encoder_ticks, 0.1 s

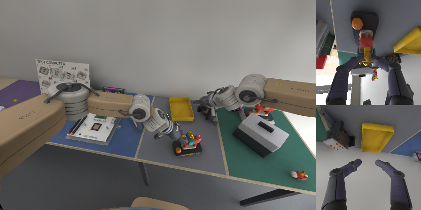R joints 91 19 -108 79 -38 -23 38, 602 -115 201, 63 24 -74, -30 95 5, 33, tips 0 -25 146, 0 25 147. L joints 75 11 -101 87 -35 -20 0, 434 -53 125, 29 -55 -78, 90 44 2, 9, tips 0 11 145, 0 -15 145. Torso joints 589. Base. Camera 99 14 659, 69 13 -71, 18 -98 0
3082,2268,818,2951,1611,1790,2486,33,0,-25,146,0,25,147,2904,2171,895,3040,1653,1823,2044,9,0,11,145,0,-15,145,589,0,0,2048

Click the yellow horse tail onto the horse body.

3081,2268,818,2950,1612,1790,2485,33,0,-24,146,0,25,147,2898,2170,892,3036,1660,1822,2038,0,0,-11,133,0,17,127,589,0,0,2048
